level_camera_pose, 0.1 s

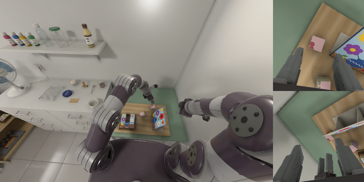R 291 531 310, 4 87 49, -45 45 -77, 58. L 139 690 493, 39 92 8, 27 -3 -96, 54. Base. Camera 873, 0 75 66, 100 0 0
R573633328504587549455545423058 L535672373539592508527497404054 B500500500

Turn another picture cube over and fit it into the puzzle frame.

R573633328504587548455545423058 L536685374544590506514500401054
